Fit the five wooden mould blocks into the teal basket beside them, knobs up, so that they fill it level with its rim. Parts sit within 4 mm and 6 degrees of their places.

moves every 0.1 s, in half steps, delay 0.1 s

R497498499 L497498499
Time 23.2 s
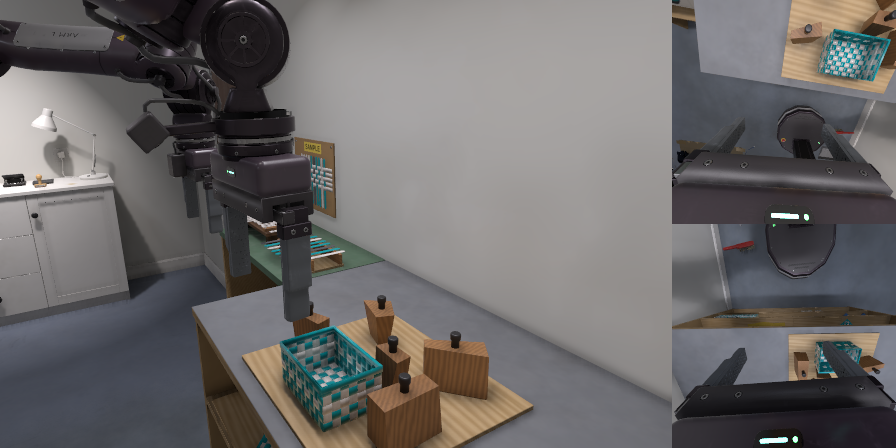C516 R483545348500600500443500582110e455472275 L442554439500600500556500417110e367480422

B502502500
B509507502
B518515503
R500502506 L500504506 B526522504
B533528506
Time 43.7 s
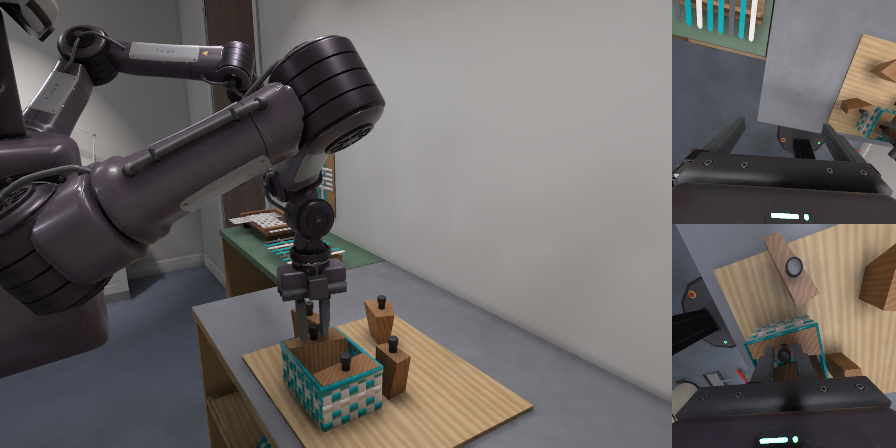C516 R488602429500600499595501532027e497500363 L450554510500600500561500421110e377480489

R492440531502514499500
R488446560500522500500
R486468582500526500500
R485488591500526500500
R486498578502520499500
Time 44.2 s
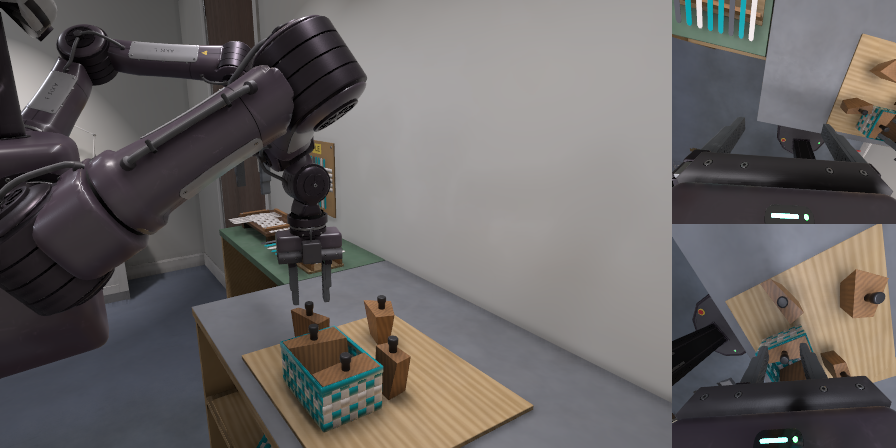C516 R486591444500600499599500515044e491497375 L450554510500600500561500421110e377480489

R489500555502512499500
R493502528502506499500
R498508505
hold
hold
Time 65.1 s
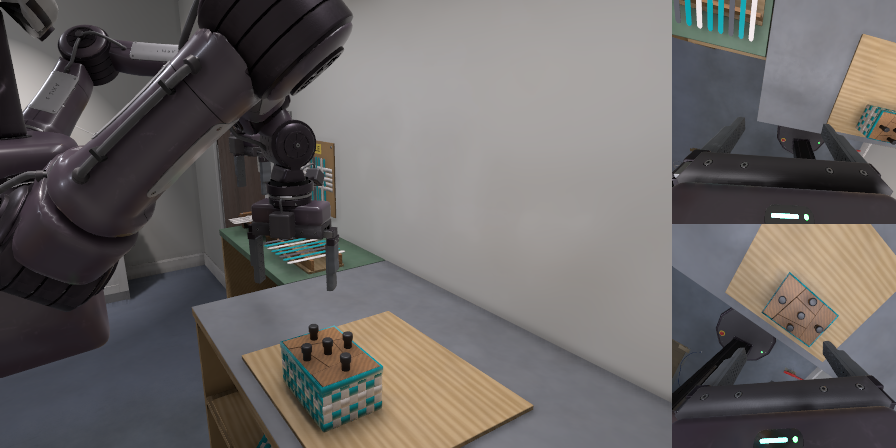C516 R482572414500600500596500470110e489487341 L450554510500600500561500421110e377480489

hold
hold
hold
hold
hold
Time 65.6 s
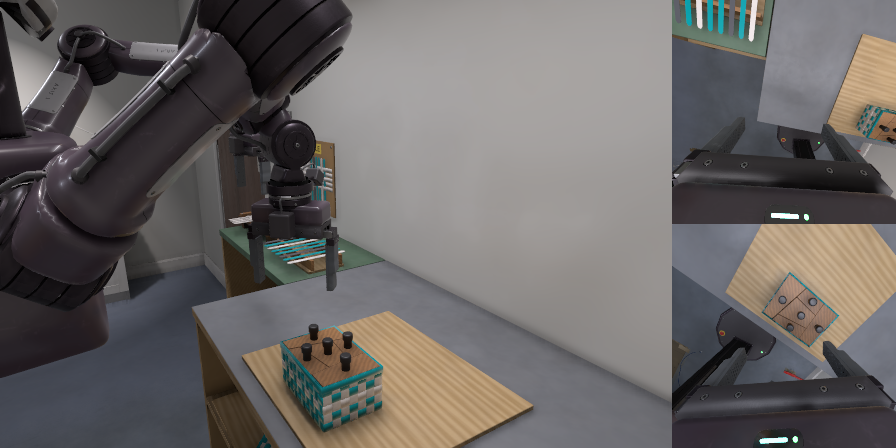C516 R482572414500600500596500470110e489487341 L450554510500600500561500421110e377480489

hold
hold
hold
hold
hold
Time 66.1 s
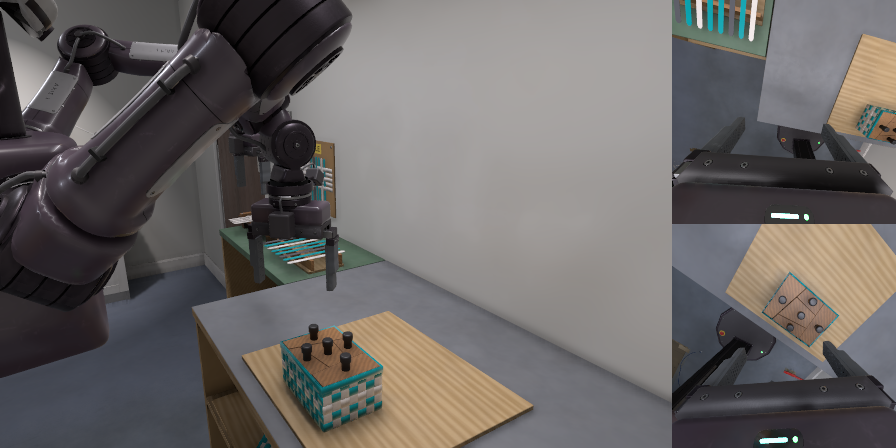C516 R482572414500600500596500470110e489487341 L450554510500600500561500421110e377480489

done
